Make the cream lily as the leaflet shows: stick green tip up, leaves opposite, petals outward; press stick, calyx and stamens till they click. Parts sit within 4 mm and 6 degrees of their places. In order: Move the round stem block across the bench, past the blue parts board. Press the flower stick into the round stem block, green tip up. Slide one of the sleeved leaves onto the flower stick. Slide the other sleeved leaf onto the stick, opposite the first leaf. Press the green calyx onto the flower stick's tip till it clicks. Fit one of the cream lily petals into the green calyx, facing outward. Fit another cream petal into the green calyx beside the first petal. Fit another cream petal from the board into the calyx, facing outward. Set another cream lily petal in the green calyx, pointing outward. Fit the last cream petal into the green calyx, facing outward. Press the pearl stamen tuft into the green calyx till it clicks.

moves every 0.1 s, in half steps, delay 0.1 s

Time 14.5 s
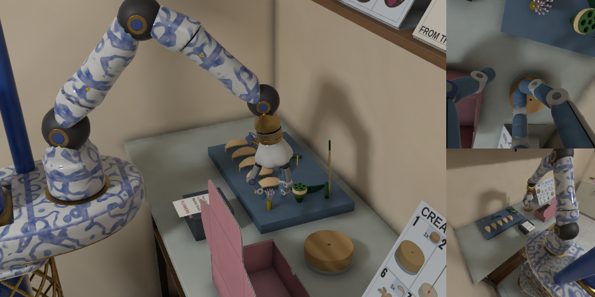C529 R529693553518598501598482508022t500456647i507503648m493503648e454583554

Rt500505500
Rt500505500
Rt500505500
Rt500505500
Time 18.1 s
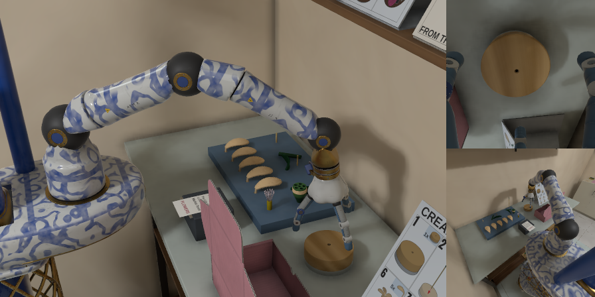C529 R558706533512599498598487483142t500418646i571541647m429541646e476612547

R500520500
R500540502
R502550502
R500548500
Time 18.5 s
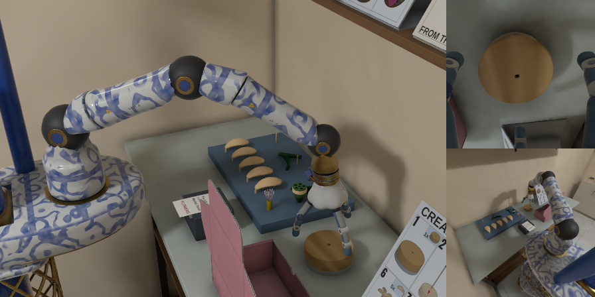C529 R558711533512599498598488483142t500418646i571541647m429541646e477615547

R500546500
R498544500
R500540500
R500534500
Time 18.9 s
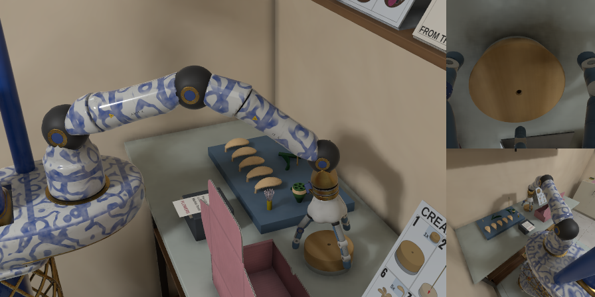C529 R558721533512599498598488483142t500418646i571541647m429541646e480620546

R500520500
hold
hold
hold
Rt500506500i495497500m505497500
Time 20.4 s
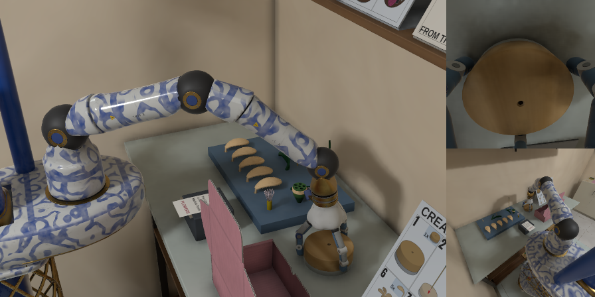C529 R558725533512599498598487483119t500430647i559534647m443532646e481623546

Rt500499500i496497500
Rt500501500i500499500m501499500
Rt500514501i483490501m520489500
Rt500530500i465480497m538479496
Rt500540497i452472489m549472488
R500492500
R500478500
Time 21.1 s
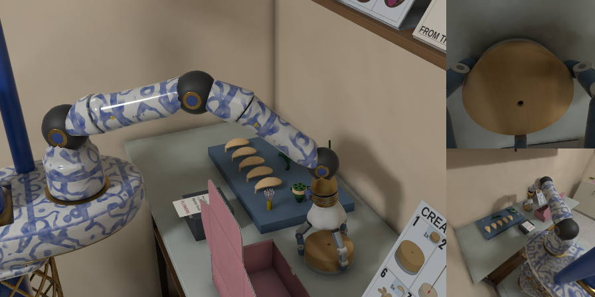C529 R558725533512599498598488483112t500433647i554532647m445532647e481623546

R498456500
R494430501
R490416501
R490402501
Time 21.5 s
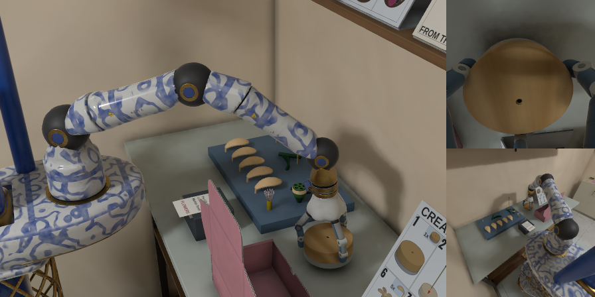C529 R557717533512599498598487483111t500434647i554531647m446531647e479619546

R487400506500498500500
R480406513500496502500
R468424529500490502500
R458442547500484502500
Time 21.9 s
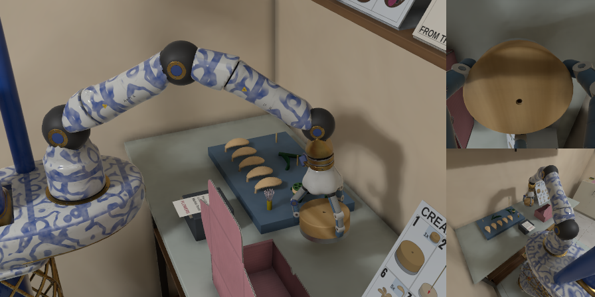C529 R554699535512599498598488485111t500434647i554531647m445531647e473606548

R445460565500480502500
R435478577500478502500
R430488585498476502500
R428492588498476502500
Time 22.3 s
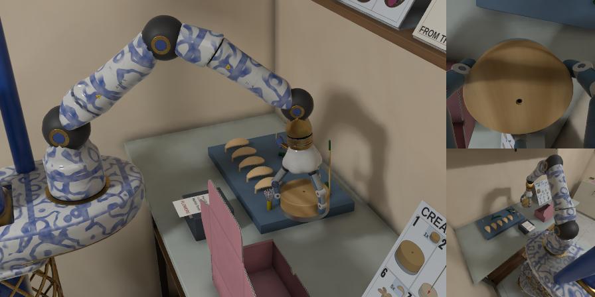C529 R542694549512599500599488500111t500434647i554531647m446531647e465594553

R428492588500474502500
R426490588501474504500
R428490588501476504500
R428490588500476502500
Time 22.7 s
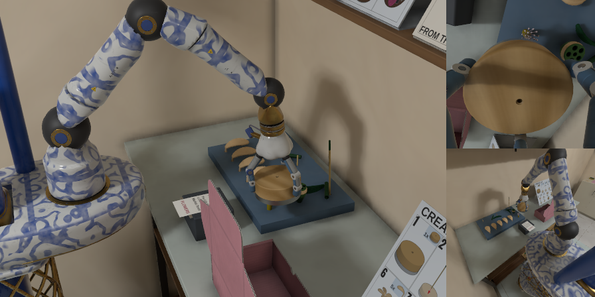C529 R527694567511599501598489518111t500434647i554531647m446531647e456585560

R428492588500474502500
R428490588500474502500
R430490585500476502500
R430490587500476502500
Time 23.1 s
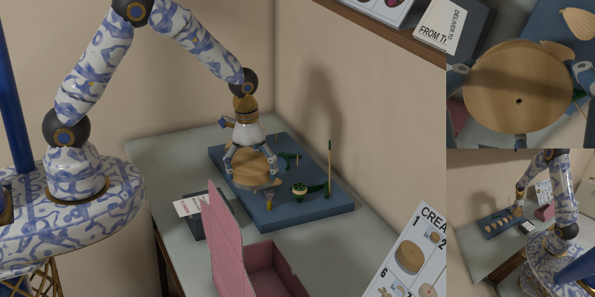C529 R512695586511599503593489536111t500434647i554531647m446531647e449579566

R428492586501476504500
R428492588500474502500
R428492586502476502500
R426490586502476502500i453474489m548473488
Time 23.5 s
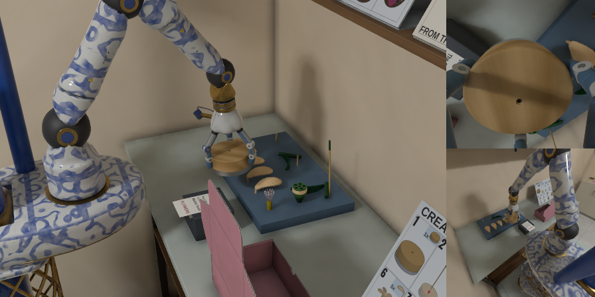C529 R498695605509599505585490552111t500434647i554531647m446531647e442576572

R428490584500474502500
R428490586500474500500
R428492586502476500500
R426492586502476500500
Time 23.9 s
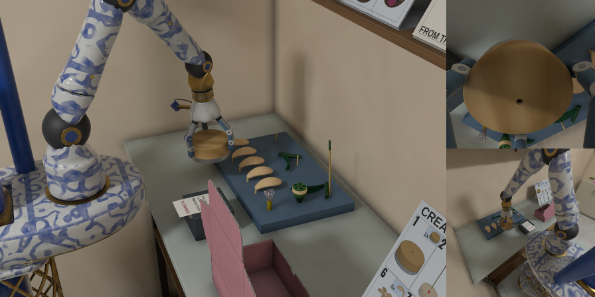C529 R482695623508599507574490566111t500434647i554531647m446531647e437575579

R426492584502474502500
R428490584502474502500
R428490584500474500500
R428490586502476500500
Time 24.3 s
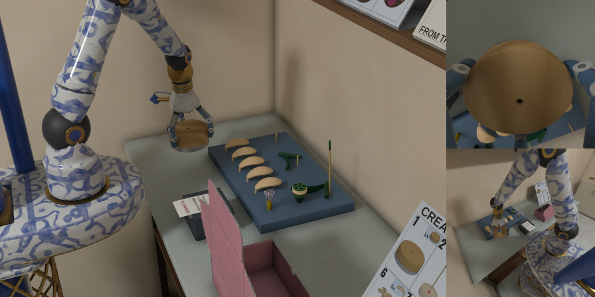C529 R468695639506599508563489577111t500434647i554531647m446531647e433575586

R430494583502476500500
R433496579502476500500
R441508567502478500500
R455524553502482500500
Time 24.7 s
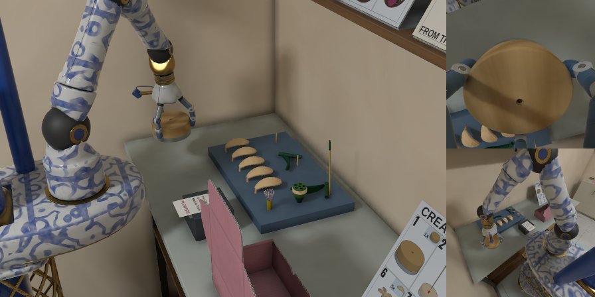C529 R452696659505599510546489588111t500434647i554531647m446531647e431578595

R471540535502486500500
R485554518
R493562505
R498564500
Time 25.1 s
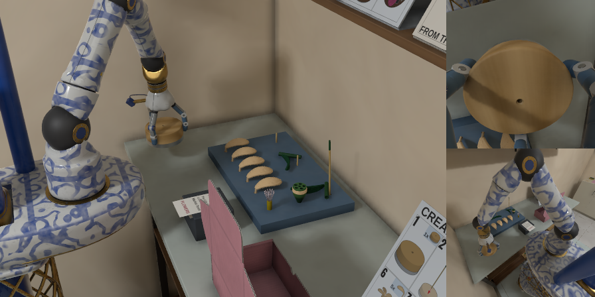C529 R446707666505599511539488591111t500434647i554531647m446531647e432584605

R500560498502498500500
R501554496
R499540496
R500524498
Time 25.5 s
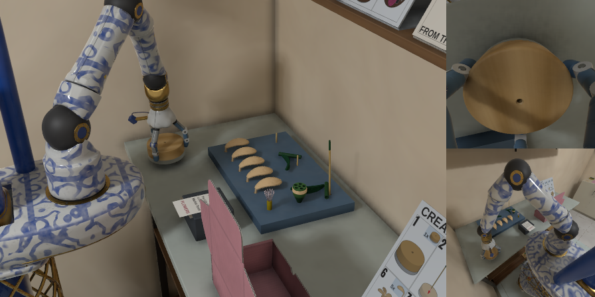C529 R446721667504599511538488592111t500434647i554531647m446531647e434592613

R500508498
hold
hold
hold
R500500498
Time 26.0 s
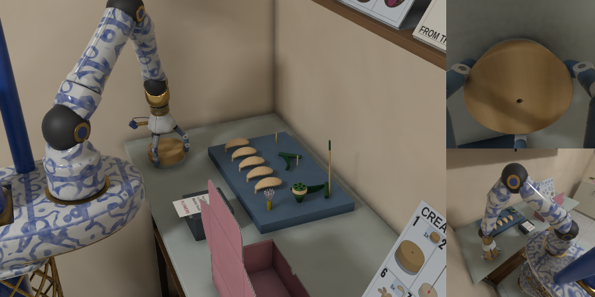C529 R446725667504599511538488592111t500434647i554532647m446532647e435595615

R500506498
hold
R500504498
hold
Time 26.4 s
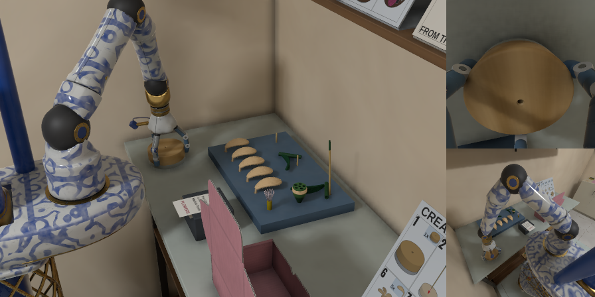C529 R446725667504599510538489592111t500435647i554532647m446532647e435596616

hold
R500508498t500519501i475486499m526485499
R500506498t500499500i500500501m500500501
R500504498i501500500m499500500
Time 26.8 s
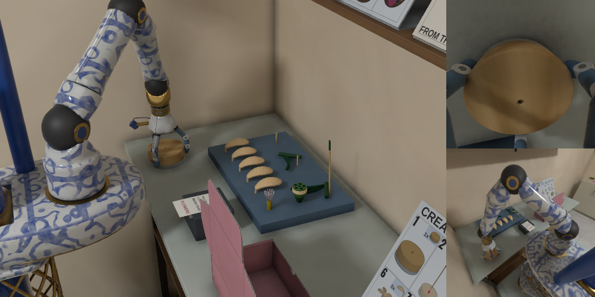C529 R446725667503600509538490592112t500434647i555533647m445532647e436596616

R500498498t500499500i501500500m499500500
R500470498t500499500i501500500m499500500
R500438498t500498500i501501500m499501500
R500408498t500492500i507504500m493504500
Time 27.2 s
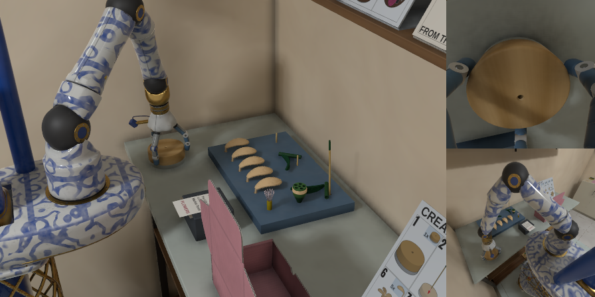C529 R446721667504599511538488592118t500432646i557534647m443533647e435594615

R500396498t500493500i508504500
R498408498t500497500i505502499
R500430500e494470460
R500460500
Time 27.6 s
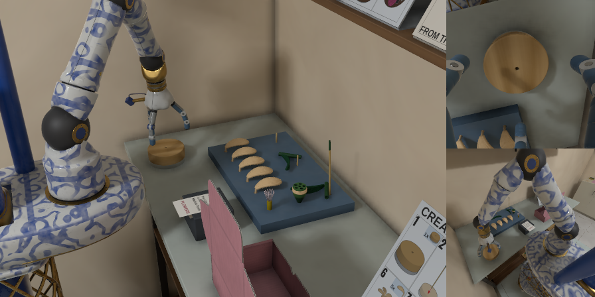C529 R446702666505599512538487592132t500425646i564537647m436537647e431583604

hold
hold
hold
R528492488502504498500t500504500i497498500m501499499
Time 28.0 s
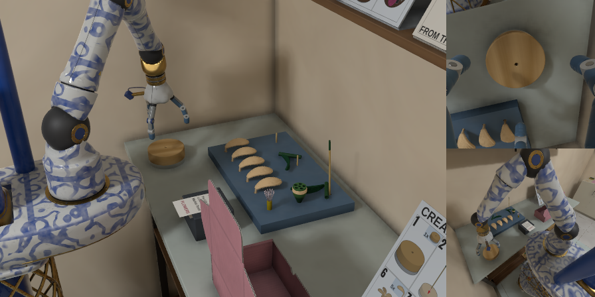C529 R446699666505599512538487592132t500426646i564537646m436537647e431581601

R559484475505508493500t500509500i492495500m506496499
R583478461509510491500t500512500i489494500m510494500
R597474457510512488500t500509500i489494500m511494500
R606470452510514486500t500506500i489494500m511494500
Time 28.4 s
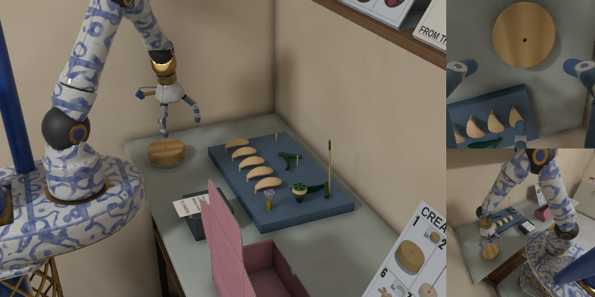C529 R459695661510598516542482589112t500436646i555532646m444533647e432579596

R608470449510514484500t500504500i489493500m510494500
R605470448509514482500t500505500i489494500m511494500
R605470448508514483500t500507500i489494500m511494500
R605470446504512485500t500509500i490494500m510494500
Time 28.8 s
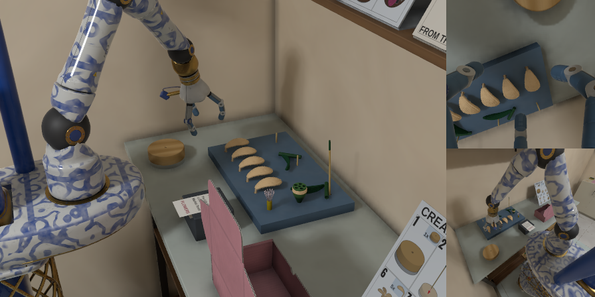C529 R482689650523595521548470582088t500443647i542524646m457525647e434576587

R605470442502514488500t500509500i490494500m510494500
R602470440502514488500t500509500i490494500m510494500
R600472438502514488500t500511500i490494500m510494500
R600472438500514490500t500512500i491495500m510494500
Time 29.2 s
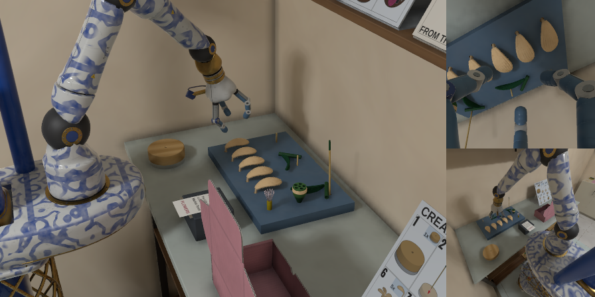C529 R504682638533592520553464577061t500454647i530517646m469518647e437575581

R598474437497514492500t500512500i496498500m504497500
R593476435497512494500t500512500i497498500m504497500
R591476434497512496500t500503500m502499500
R589476434496514501500t500507497i487492495m513493495
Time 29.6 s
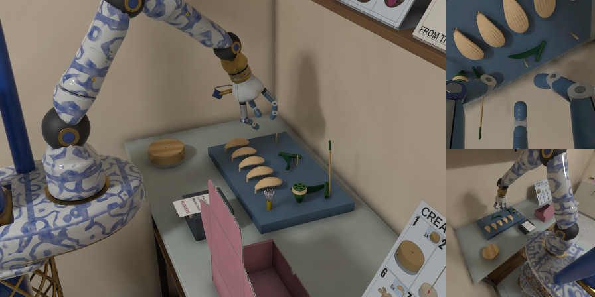C529 R525677624539591516558463572041t500469647i523514646m476514647e442577577

R587476434496514503500t500502500i499499500m502499500
R585480435496512503500t500503501i502501501
R583484433496512503500t500502501
R580492437497508507500t500506498i493496497m507496497
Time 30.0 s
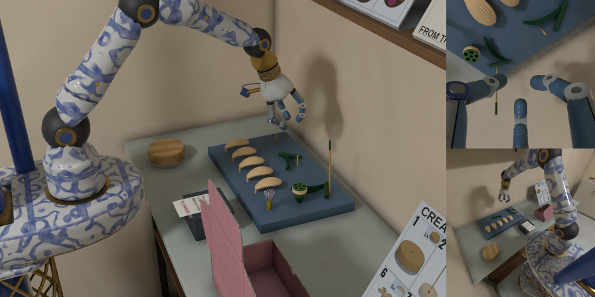C529 R543672610538592509566466567033t500473647i520512646m480512646e451582573

R574500442495504509500t500502500i501501500m499501500
R567506447495502509500t500500501
R558508455497502509500
R551514464
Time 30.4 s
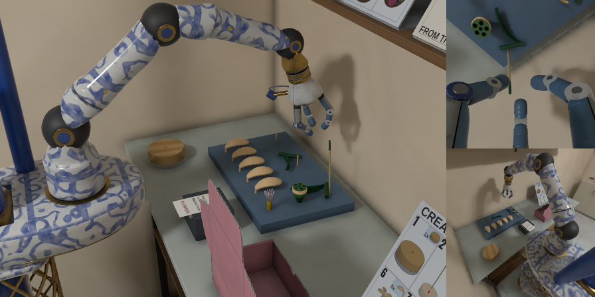C529 R558672598531595505570473566032t500475647i521512646m479512646e463591570

R542518471500500502500
R526514484
hold
hold
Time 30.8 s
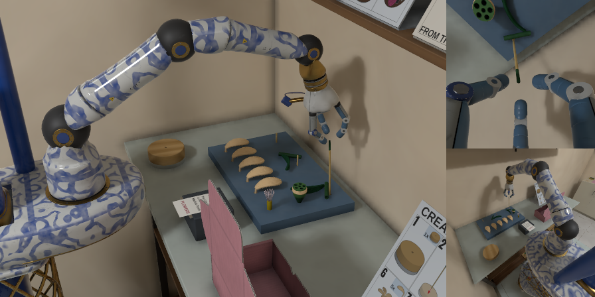C529 R565675593529596505571475566034t500475647i522513646m478513646e470601568

hold
R500516500499500504500
R500532500497500509500
R502542502498500512500
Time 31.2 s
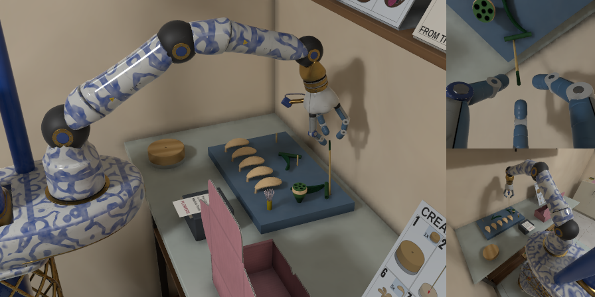C529 R565677593527596504572477566034t500475647i522513646m478513646e471601568

R504546499498500512500
R504548499498500512500
R504548501498500514500
R505548503498500514500
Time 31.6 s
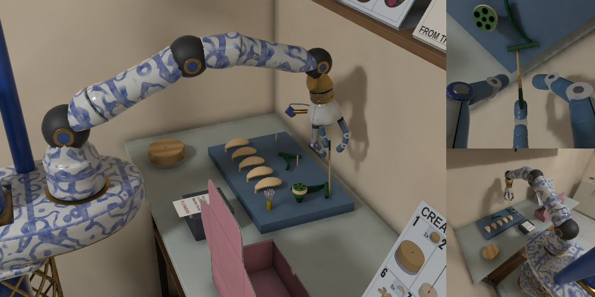C529 R565687593518598502573485566034t500475647i522513646m478513646e476611570

R504550501498500512500
R504548501498500510500
R502542500499500508500
R502526500
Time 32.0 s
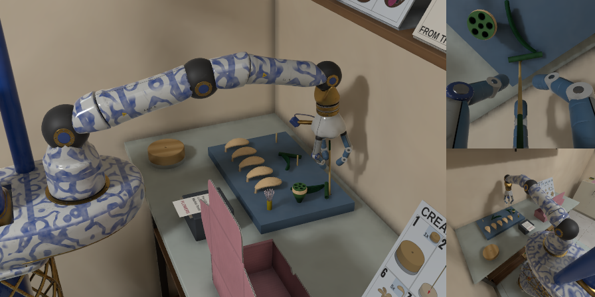C529 R566697594509600501575493566034t500475647i522513646m478513646e481626573

hold
hold
hold
R500500500t500505500i497498501m503498501
hold
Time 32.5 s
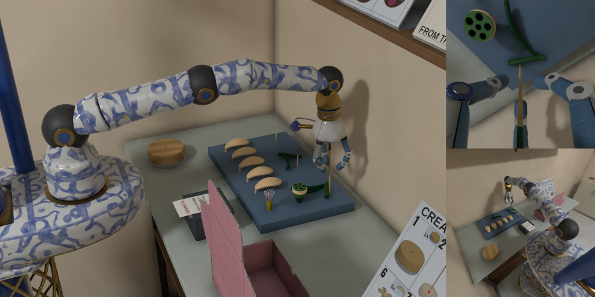C529 R566700594508600501575493566034t500475647i522513646m478513646e482631573

Rt500506500i496498500m504497500
Rt500506500i495497500m505497500
Rt500505500i495497500m505497500
Rt500506500i495497500m505497500
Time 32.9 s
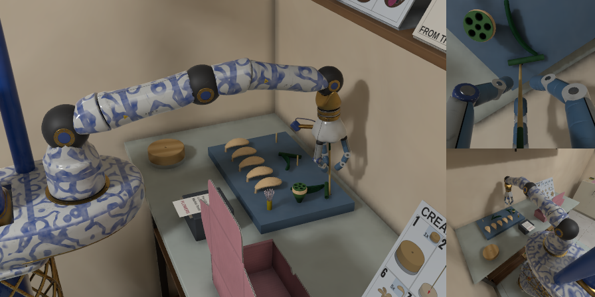C529 R566700594508600501575493566023t500482647i518510647m482510647e482630573

Rt500505500i495497500m506497500
Rt500505500i495497500m506497500
Rt500506500i495497500m506497500
Rt500506499i495497499m506497499
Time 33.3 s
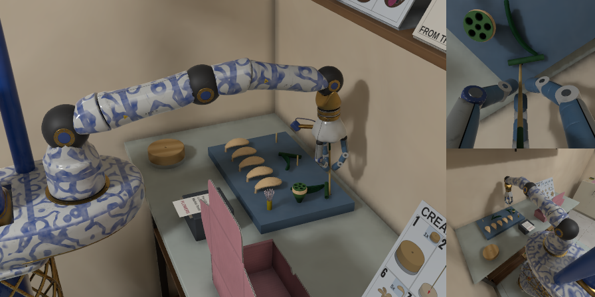C529 R566700594508600501575493566009t500489647i512507647m489507647e482630573

Rt500506499i494497499m506496499
Rt500501499i498498498m503498498
Rt500504498i494496496m506496496
Rt500507495i490494493m510494493
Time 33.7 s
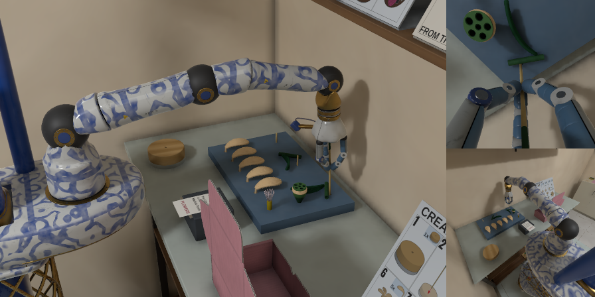C529 R566700594508600501575493566001t500493647i509505648m492505648e482630573

Rt500509495i488494493m512494493
Rm511494493
R500492500
R500480500
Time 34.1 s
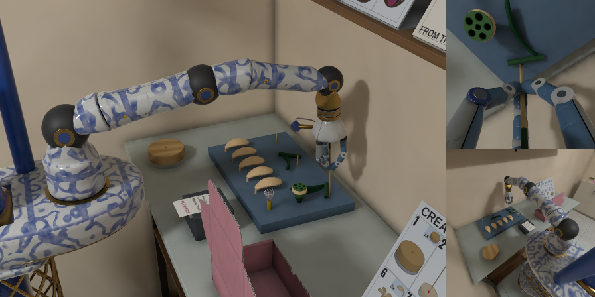C529 R566700593508600501575493566000t500493646i508504646m493504647e482630573

R498466500
R496454499
R493446497500500498500
R491444497501500494500
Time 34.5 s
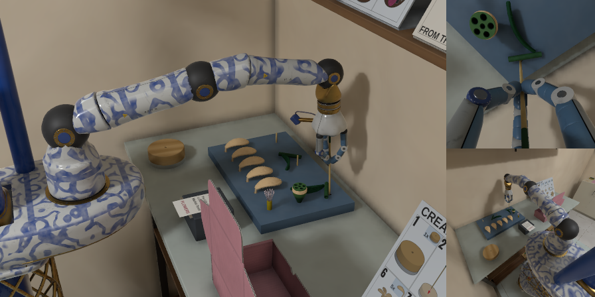C529 R566693593508600501575493566000t500494646i508504646m493504646e482627573

R481444497502494488500
R465442495501486482500
R446442504501480478500
R435452522502476473500
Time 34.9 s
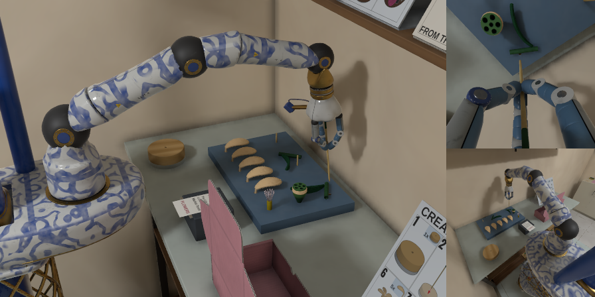C529 R562682593517599502570486570000t500494646i508504646m493504646e474608569

R427466541502476473500
R425478556504476473500
R427486566504476475500
R425490568503476479500
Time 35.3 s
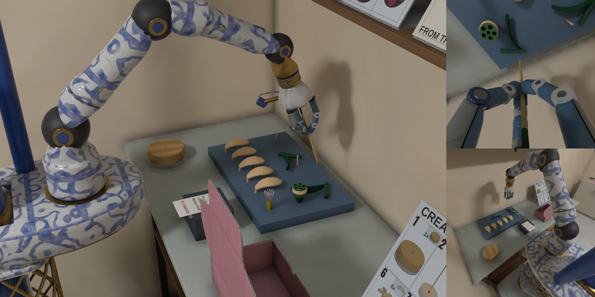C529 R551674599534594508556474579000t500494646i508505646m493504646e456585567

R422492570504476483500
R416492571502476488500
R411496570501476492500
R407498569499476496500
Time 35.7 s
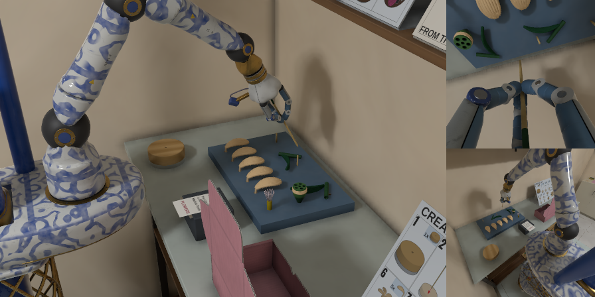C529 R532671616546587519533464587000t500494646i508505646m493504646e443576570

R401500567498476502500
R394504564497476507500m511495493
R390508561494476511500
R387508557490476516500
